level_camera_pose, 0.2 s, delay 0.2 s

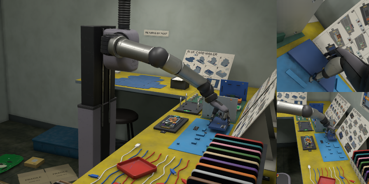R 418 483 1385, 0 100 0, 90 0 -44, 51, tips 12 -4 105, 13 82 106, 5 37 54, -9 35 48. Base. Camera 515, 1 24 97, 100 -4 0
R604621596500600500590500456051t500500500i500500500m500500500r500500500 B500500500

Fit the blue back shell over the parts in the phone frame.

R579617599499600500590501456036t501514502i499488503m500501499r500500499
